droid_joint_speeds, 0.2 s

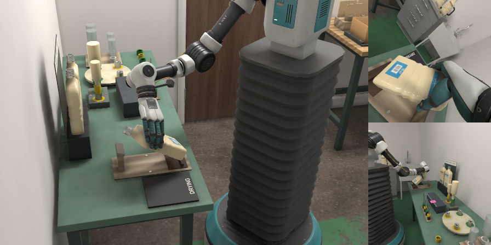R joints 28 18 66 -126 75 94, 557 -181 141, 24 -2 -97, 33 94 7, 96, tips 16 -12 123, 22 106 124, 4 105 125, -13 105 121, -28 103 103. Torso joints 428. Base. Camera 1414 731 987, -63 -56 -53, -67 74 1

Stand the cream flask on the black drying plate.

[-0.06, -0.08, 0.15, 0.19, -0.11, -1.04, 0.09, 0.000, 0.000, 0.000, -0.005, -0.001, 0.003, 0.000, 0.000, 0.000, 0.000, 0.000, 0.000, 0.003, -0.010, 0.007, 0.000, 0.000, 0.000, 0.00]
